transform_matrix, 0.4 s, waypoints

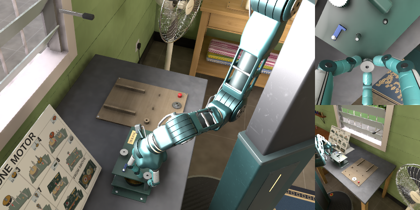R -10 378 96, 0 -1 -100, -50 -87 1, 27, tips 0 -22 152, 18 11 152, -19 11 152. Base. Camera -456 617 892, 63 -34 -70, -40 -91 9
matrix: 0.868 -0.497 0.000 -0.010 -0.497 -0.868 -0.010 0.378 0.005 0.009 -1.000 0.096; gripper: 0.027; thumb: 0.000 -0.022 0.152; index: 0.018 0.011 0.152; middle: -0.019 0.011 0.152
base: 0.000 0.000 0.000

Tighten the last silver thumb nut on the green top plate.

matrix: 0.999 -0.048 0.000 -0.009 -0.048 -0.999 0.000 0.379 0.000 0.000 -1.000 0.096; gripper: 0.020; thumb: 0.000 -0.018 0.152; index: 0.016 0.009 0.152; middle: -0.016 0.009 0.152
